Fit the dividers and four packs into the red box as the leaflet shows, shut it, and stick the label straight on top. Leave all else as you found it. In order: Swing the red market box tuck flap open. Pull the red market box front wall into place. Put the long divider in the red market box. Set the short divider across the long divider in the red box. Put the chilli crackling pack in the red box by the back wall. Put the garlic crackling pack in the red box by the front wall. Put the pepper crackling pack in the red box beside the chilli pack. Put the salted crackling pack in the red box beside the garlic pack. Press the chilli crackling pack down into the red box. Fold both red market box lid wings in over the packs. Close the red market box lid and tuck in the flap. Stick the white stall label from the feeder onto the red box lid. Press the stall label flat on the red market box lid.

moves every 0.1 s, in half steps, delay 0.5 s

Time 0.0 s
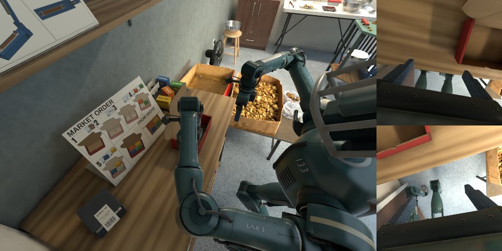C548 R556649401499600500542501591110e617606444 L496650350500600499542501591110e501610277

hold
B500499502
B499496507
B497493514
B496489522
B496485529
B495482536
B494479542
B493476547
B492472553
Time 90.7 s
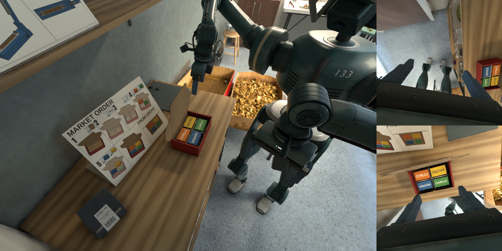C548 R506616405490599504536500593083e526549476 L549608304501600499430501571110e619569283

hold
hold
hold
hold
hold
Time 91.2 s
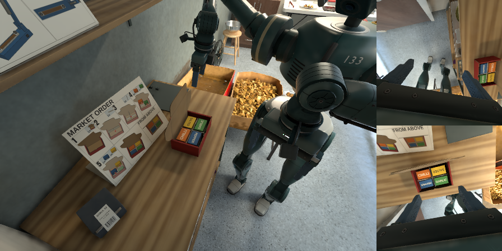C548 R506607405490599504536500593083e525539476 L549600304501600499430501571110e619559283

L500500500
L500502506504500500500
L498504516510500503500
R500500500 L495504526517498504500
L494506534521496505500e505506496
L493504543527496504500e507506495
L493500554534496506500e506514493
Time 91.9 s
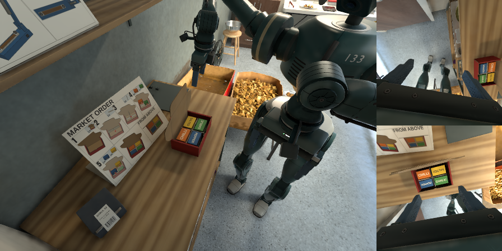C548 R506607405490599504536500593083e525538476 L549599304501600499430501571110e619559283

L492496563541492506500e510518492
L492490568545490506500e513518490
L491480570550488506500e513520490
L490468573555484504500e511528489
L489456571561480502500e513532489
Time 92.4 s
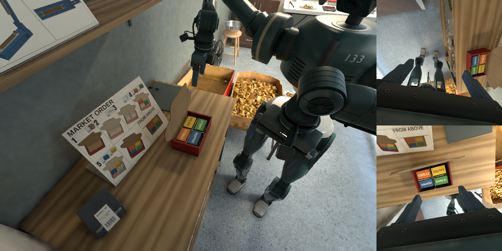C548 R506607405490599504536500593083e525538476 L548601312497599516428487568110e620561282

L486442568566478500500e515528490
L484430558571474496500e520528490
Re500500500 L481418544574472493500e520532490
L477410524577470487500e520536490
L474406504581468482500e522532489
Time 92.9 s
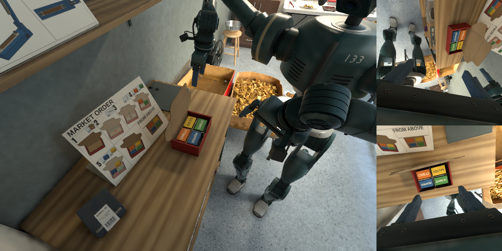C548 R506607405490599504536500593083e525538476 L545597331488581557423456547110e623567279

L469410482583466476500e522534491
L464412458585464469500e525538492
L460424436587466464500e528538494
L460446419585468460500e530536495
L458472403585468454500e528534495
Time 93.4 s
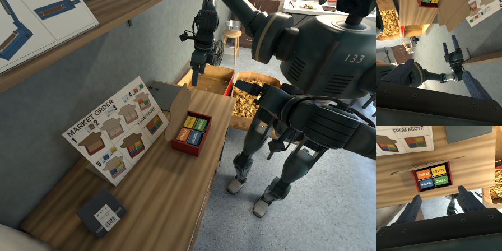C548 R506607405490599504536500593083e525538476 L540576345470530591416447490110e628575277

L459496394586470450500e531536497
L463522394584474446500e532538498
L471548398585476443500e530532499
L479572407582480440500
L487594421579484437500
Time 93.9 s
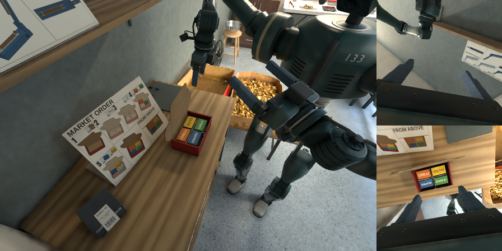C548 R506607405490599504536500593083e525538476 L530555332440474576421505439110e635584274

L500610438578486435500
L512622459575490434500e534530504
L525628477571494434500e532526505
L540636497568496431500e532522505
L554630511561498431500e531514503
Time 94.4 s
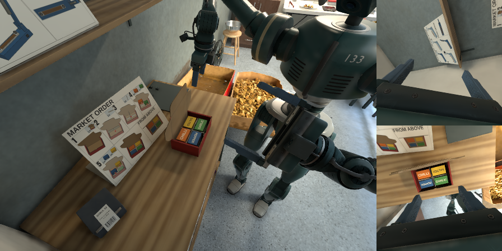C548 R506607405490599504536500593083e525539476 L521563304409471531460583461110e643592274

L563620525554502434500e529512504
L569604529546504437500e525510503
L574590531540504442500e523508504
L574576531531504447500e520506503
L574562529526504451500e518504502
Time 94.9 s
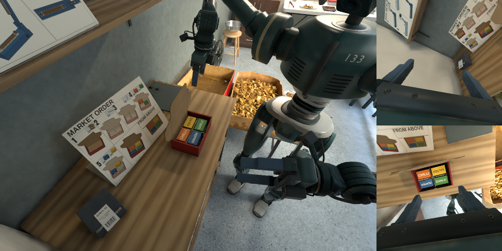C548 R506607405490599504536500593083e525539476 L526597294403518517522594528110e652599275

L568550527522506457500e516504502
L565542524520506462500e516502502
L559532518515506466500e511502502
L551524516513506472500
L542518514510504477500
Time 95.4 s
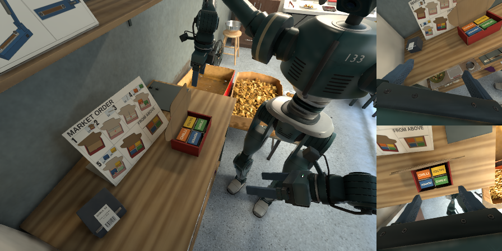C548 R506607405490599504536500593083e525538476 L545625301426558535565548559110e660602276

L535514512507504480500
L524508508503504486500
L515504505503502492500
L507502502
L502502499
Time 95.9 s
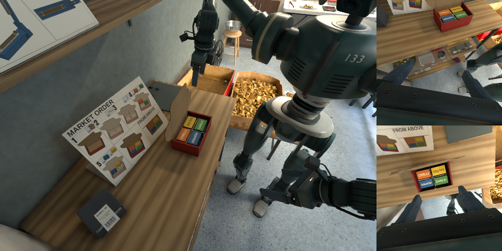C548 R506607405490599504536500593083e525539476 L562635307451572550579512561110e664603276

hold
hold
B500500499
B500501494
B501502486
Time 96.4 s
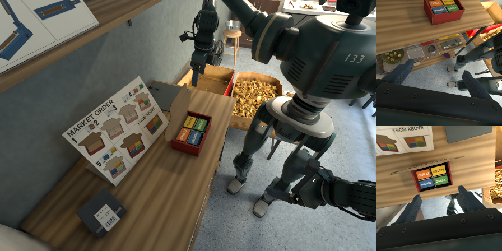C548 R506607405490599504536500593083e525539476 L568638309460574554581500559110e665602276

B501504476
B502505467
B502506458
B503507450
B503508443
B503509437
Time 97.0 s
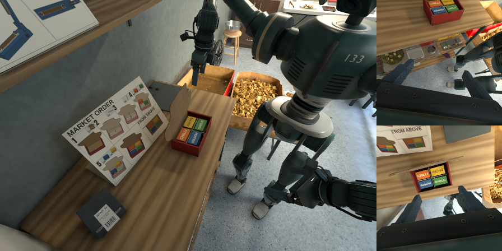C548 R506607407490599504538500592083e527539477 L567638310461574555582500558110e663602275

B504510432
B504511427
B504512423
B504512421
B505511421
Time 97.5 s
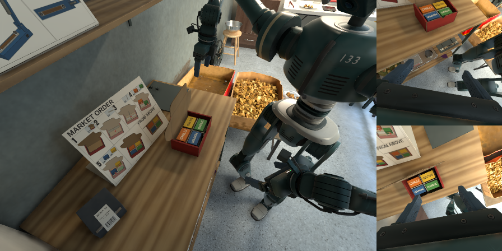C548 R511607424491599505553500585083e543539489 L554638318471574561590500543110e642602267

B505511422
B504511424
B504511426
B504510429
B504510433
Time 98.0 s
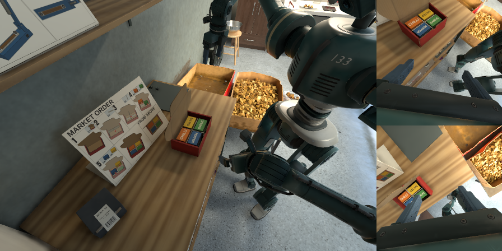C548 R525607449493599508575500566083e574539502 L536638335490574566599500515110e607602261

B503509440
B503508447
B503506455
B502505464
B501504472
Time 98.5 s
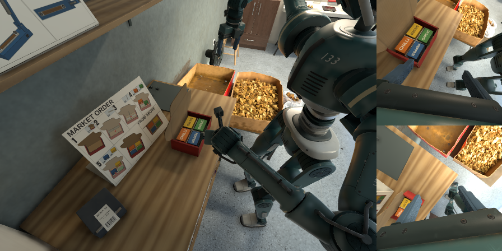C548 R546607469495599509591500542083e609539506 L524638357509574566599500486110e570602266

B501503481
B500502491
hold
hold
hold
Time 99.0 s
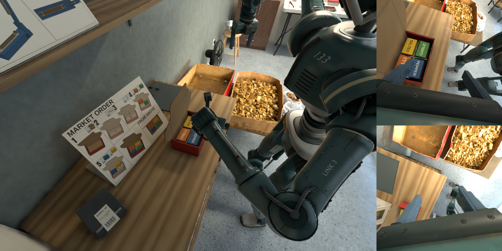C548 R562607479497599510597500523083e631539503 L519638373522574563595500467110e547602275

hold
hold
R498500501500498500500
R497500503498496501500
R494500507494492502500
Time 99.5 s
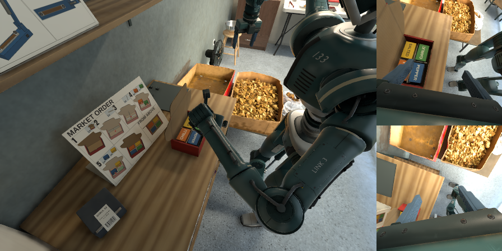C548 R566607480498599510598500520083e635539502 L519638376524574563593500464110e543602276

R492502507493486505500
R489504511493482505500
R485504512491478505500
R482504514490474506500
R481508516488470509500e510540513
R479512517489466511500
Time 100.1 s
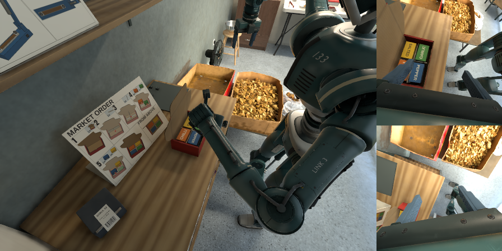C548 R565607481497600508597501523083e636540503 L519638376524574563593500464110e543602276

R474512516488460513500
R472516515489456515500
R469520514489454517500
R467524509490452519500e491572514
R463526504492448523500e484578513
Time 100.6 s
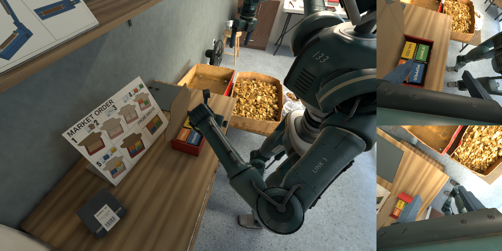C548 R561608484489599498589511544083e639550507 L519638376524574563593500464110e543602276

R460530501494444524500
R457532495495442526500e474570506
R454532488496442527500e468566502
R452532480498440529500e461566498
R449532475499440530500e453562495
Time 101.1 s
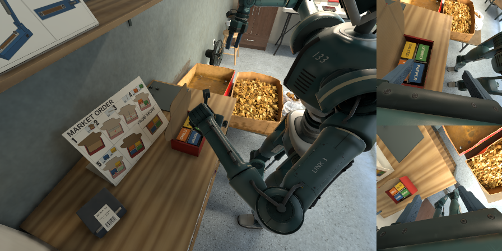C548 R553613488479596481560529574083e638567511 L519638376524574563593500464110e543602276

R448532466499440530500e451558491
R449530462502442532500e451550489
R449526458504444533500e452546487
R451522457503446531500e449542484
R454520453503448529500e448536482
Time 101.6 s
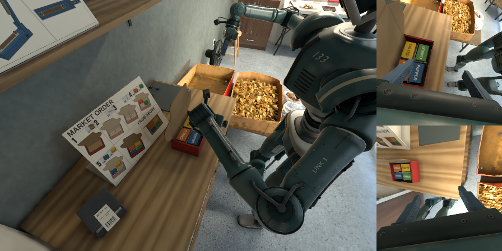C548 R540622486471588462504541591083e630587512 L519638376524574563593500464110e543602276

R456518453505452528500e450526483
R460514453505456528500
R466510455504460526500
R470508460504466522500
R474506465504472520500e469508486
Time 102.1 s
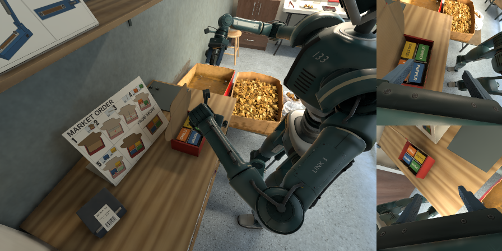C548 R526629475471580447445531577083e616601509 L519638376524574563593500464110e543602276

R480504471504476516500e477504490
R485502478502482512500e479504491
R490502485501488508500e487502494
R495502491
R499500496501498502500
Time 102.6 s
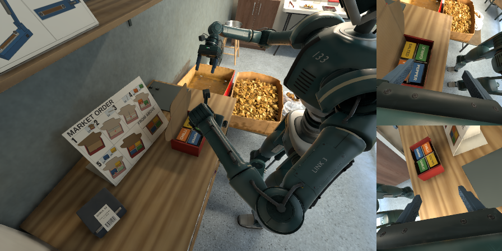C548 R516633463475575439413510549083e603608503 L519638376524574563593500464110e543602276

hold
hold
R497502499500500500460 L497500497500500500460
R481512484500500500460 L477494490500500500460
R464524467500500500460 L451488478500500500460
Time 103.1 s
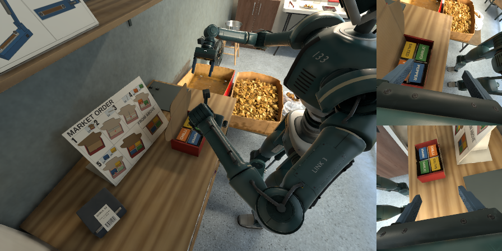C548 R512634457477574437406500535083e598609501 L519638376524574563593500464110e543602276

R449538451500500500460 L425486467500500500460
R446546444500500500461 L408484461500500500460
R459544449 L398486458500500500460
R475536464 L391492457500498500460
R489520483 L389504462500498500462
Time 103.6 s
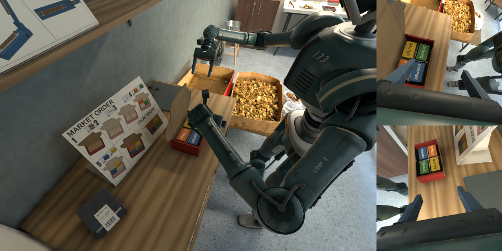C548 R510635456477574437406500535074e596610500 L517637375524574563593500464101e543602277

R499506496 L391518469
L406536485
L425550501
L458552514498498501500
L485542521
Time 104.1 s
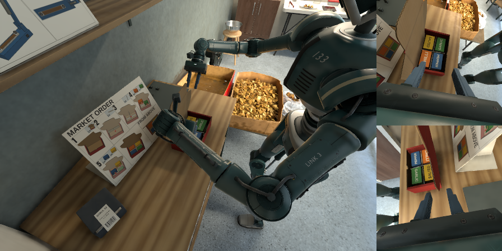C548 R498646443477574437406500534029e585615491 L491634364524574563593500464056e537600283

L497526514
hold
hold
hold
R499506487500502500494 L502512506500500500494e500498500
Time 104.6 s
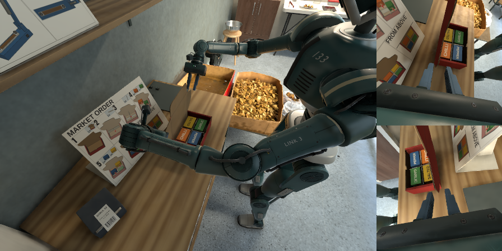C548 R498646442477574437406500535026e585616490 L469643361524574563594499465027e527599304

R498514477 L505526513
R494522474 L507530519
R493526477 L509530522
R493524481 L508526521
R494518485 L507520519
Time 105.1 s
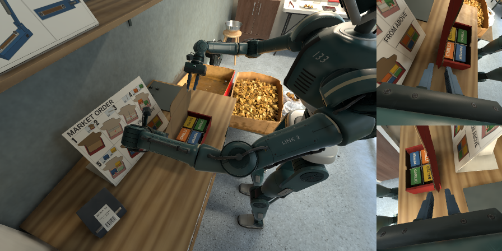C548 R498646442477574437406500535026e585616490 L469647363523574563594500465026e527600306

R496510491 L504512511
hold
hold
hold
R500500500500500500497 L499500498500500500497
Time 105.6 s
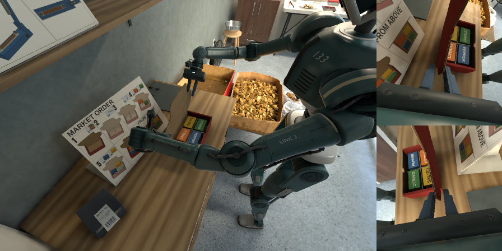C548 R497652436476574437406500535020e583618487 L471654368524574563594500465021e528603308

hold
R500500500500500500497 L500498500500500500497
R500500500500500500497
R500500500500500500497 L500500500500500500497
R500500500500500500497
R500500500500500500497 L500500500500500500497
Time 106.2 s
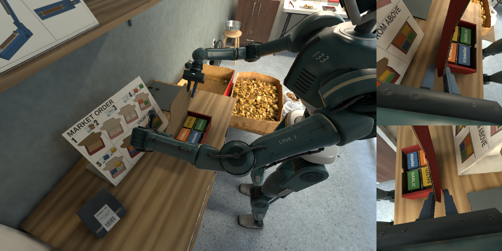C548 R496653435476574437406500535018e583619486 L471655369524574563594500465018e528604308

R500500500500500500497
L500500500500500500497
R500500500500500500497
hold
hold
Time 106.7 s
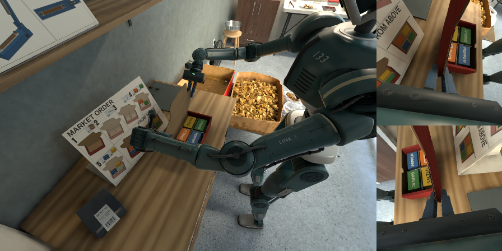C548 R496653435476574438406500535011e583619486 L471655369524574563594500465012e528604308

hold
hold
R504498499501508502507 L504500499500492500500
R507498497501518502500 L506500498500482500500
R509498495501524502500 L509502496500476500500
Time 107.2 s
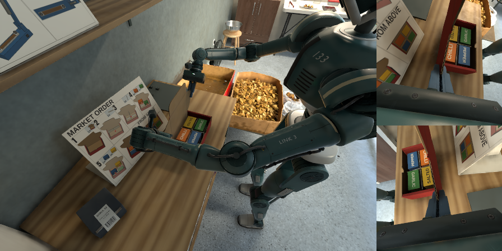C548 R496653435477574437406500535002e583619486 L471655369523574563594500465003e528604308

R509498495498526501500 L511502496499474498500
R509500495498528501500 L512502498499472498500
R507500495500528500500 L511502500499470498500
R508500493500528500500 L511502500499472498500
R508500493500528500500 L511502500499472498500e519494460
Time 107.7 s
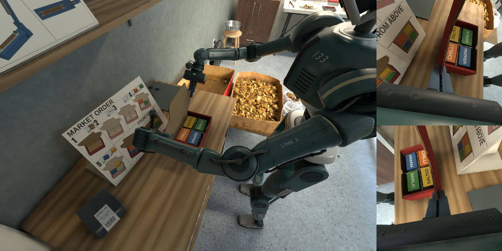C548 R497653435472575439409500542002e585620487 L472655369519574564596500471003e530605304

R507500491500528500500e518502508 L513502499497472499500e518492463
R507500491501528502500 L511502500497472499500e518496469
R507498491501528502500 L511502502499472498500e515496473
R507498491500528500500 L511502502499470498500
R505498490500530500500 L511502502499470498500
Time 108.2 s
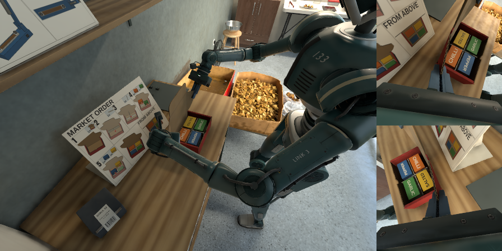C548 R500653433457575449423500564002e592622490 L474655368501574567600501498003e536608290

R505500490500530500500 L510502503499472498500
R505500490500528500500 L510502505499472496500
R503500490500528500500 L510502505497472497500
R502500489500528500500 L508502505497472499500
R502500489501528502500 L508502505499470498500
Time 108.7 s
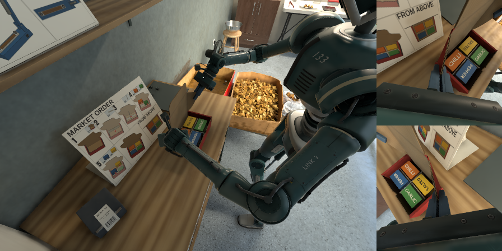C548 R502653431445575462443500582002e596624491 L477655368483574565597501525003e541607281

R502498489499528503500 L508502505499470498500
R503500490498528501500 L507502506499472498500
R500498489500528500500 L507502506499472498500
R500500489500528500500 L507502506499472498500
R500500489500528500500 L507502508500470500500
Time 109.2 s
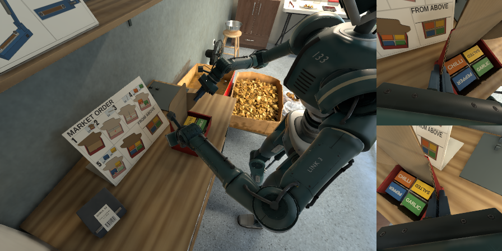C548 R503653429437575479469500595002e596630485 L480655369466574558587501550003e543606278

R500500489501528502500 L507502508500470500500
R500502489501528502500 L505504509501472502500
R502502489500528504500 L507504506501472504500
R504502488501526508500 L507504506504472505500
R504502488502526510500 L508506505505472509500
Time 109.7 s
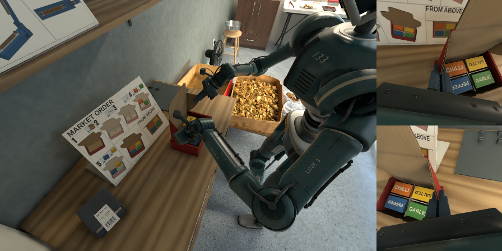C548 R503653425433574497495500600002e593636476 L483655371452574547570500571003e544610279

R505506490503524514500e500510472 L508508503507474512500
R507508491504520516500 L510510503508478516500
R510510492505516519500 L511512500510484520500
R510512494507510523500 L511514496509490522500
R510512494508504525500 L510514494509496524500e530520488
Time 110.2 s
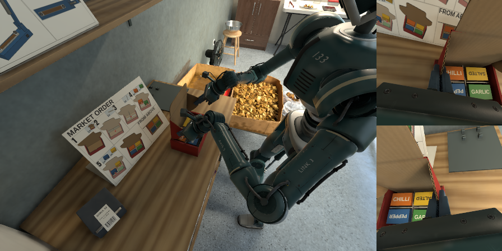C548 R504654422432572516522500598003e590641465 L485656373439572533548501588003e545617285

R513514495510502526500 L510516494510498526500
R514516497511500528500 L510518494511498528500
R512516498510500526500 L508518493508498527500
R510516498508502527500 L506518493508498527500
R509516496508502527500 L506518493510498526500
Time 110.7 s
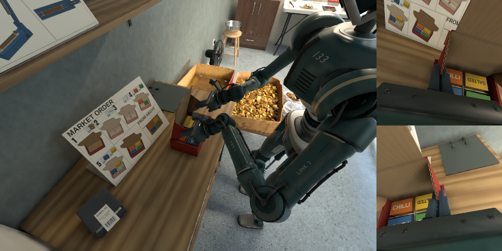C548 R506656420424558530538501593003e593644460 L488658374423558527532499595003e551626287

R507514497509500522500e506502500 L506516493509498522500
R506512498507500519500 L504514494507498519500
L500510496
hold
hold
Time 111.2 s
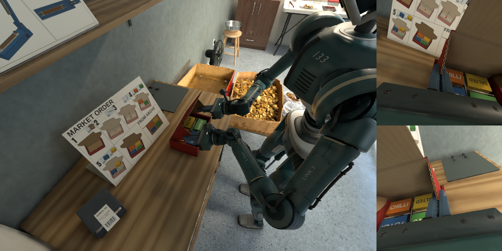C548 R509661419412533535538502593003e601647461 L491662373411533531533499595003e561632285

R501498502498502501540
R501498502498502501540
R500500500500500500540
R501502497500500500540 L501500502501500502500
R500500500500500500540
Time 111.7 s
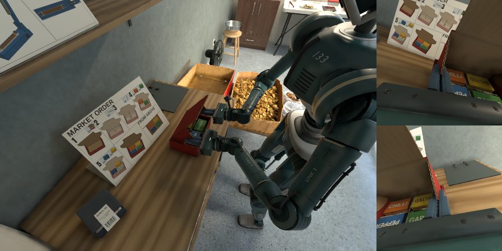C548 R510663418409519536537501593002e602647461 L492665373408520533533498594003e566636286

R500500500 L500500500
hold
hold
hold
hold
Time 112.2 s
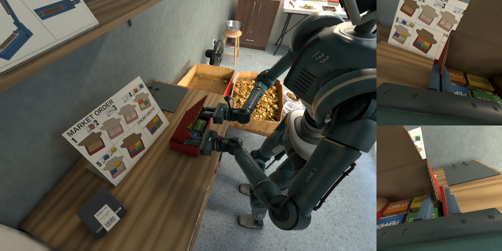C548 R510663418409519537538502593031e602647461 L492665372407520532533498595003e566636286

R511498496
R529494491
R541492489
R544490492
R536482499505492492500
